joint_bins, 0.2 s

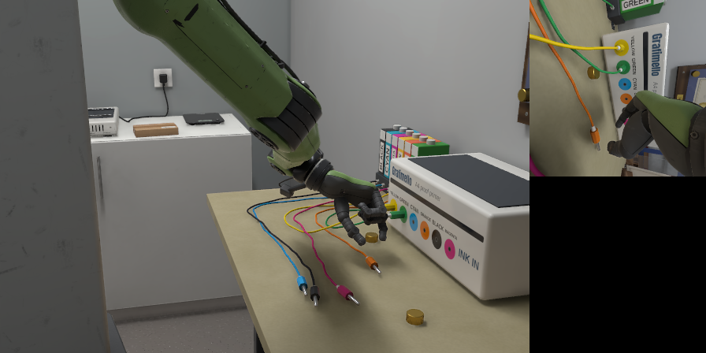R joints -2 47 59 -98 62, 173 -644 56, -74 3 -67, -8 -100 4, 16, tips 15 25 124, 15 68 125, 6 44 74, -10 41 66. Torso joints 825. Base. Camera -643 -54 461, 87 -40 -28, -42 -91 -1

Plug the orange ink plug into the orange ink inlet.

130 126 124 128 131 43 128 128 128 128 128 128 128 128 128 128 128 128 128 128 128 128
